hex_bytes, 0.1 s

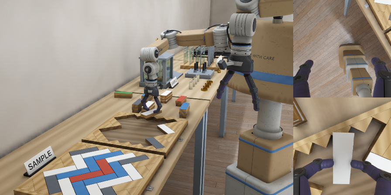R 20 563 1555, 0 100 1, 71 0 -70, 32, tips 0 -25 130, 0 24 131. L 284 308 956, 0 100 0, -57 0 82, 126, tips 0 75 146, 0 -74 147. Base. Camera 638, 0 30 96, 100 1 0

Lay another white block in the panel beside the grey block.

7468F28137FD7FF894DBB800800800800800800800800800800800800000800800800800800800800800800
